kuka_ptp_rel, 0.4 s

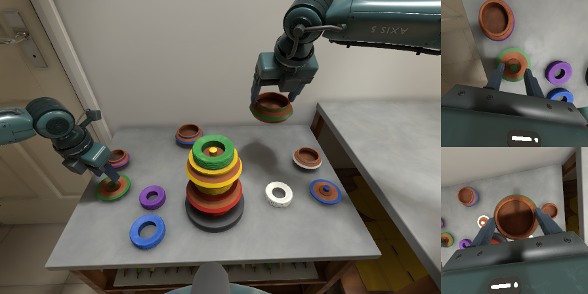R joints 114 33 -107 91 -91 71 -126, 580 -148 232, 42 2 -91, 6 -100 0, 84. L joints 92 58 -105 102 84 -66 22, 496 281 63, 19 -8 -98, -38 -92 0, 42. Torso joints 258. Base. Camera 113 -3 492, 74 -3 -67, -4 -100 0

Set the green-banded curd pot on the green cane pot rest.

R: PTP_REL {A1 5.49, A2 -3.09, A3 4.76, A4 8.54, A5 3.84, A6 5.31, A7 6.58}
R: GRIP(73.9)
L: PTP_REL {A1 0.05, A2 0.03, A3 0.02, A4 0.03, A5 0.03, A6 -0.06, A7 -0.01}
